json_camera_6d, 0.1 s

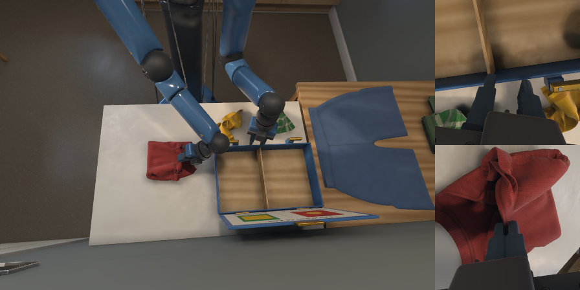R -149 54 913, -69 26 67, -72 -17 -67, 4. L 154 -11 867, -6 50 86, -96 -25 9, 30. Base. Camera 947, 7 -31 -95
{"right": {"position": [-0.149, 0.054, 0.913], "rotation": [0.064, 0.949, -0.307, -0.722, -0.168, -0.671], "gripper": 0.004}, "left": {"position": [0.154, -0.011, 0.867], "rotation": [-0.261, 0.827, -0.497, -0.964, -0.253, 0.085], "gripper": 0.030}, "base": [0.000, 0.000, 0.000]}

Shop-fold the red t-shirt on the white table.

{"right": {"position": [-0.143, 0.055, 0.915], "rotation": [0.065, 0.950, -0.306, -0.722, -0.167, -0.671], "gripper": 0.003}, "left": {"position": [0.154, -0.011, 0.867], "rotation": [-0.261, 0.827, -0.497, -0.964, -0.253, 0.085], "gripper": 0.030}, "base": [0.000, 0.000, 0.000]}
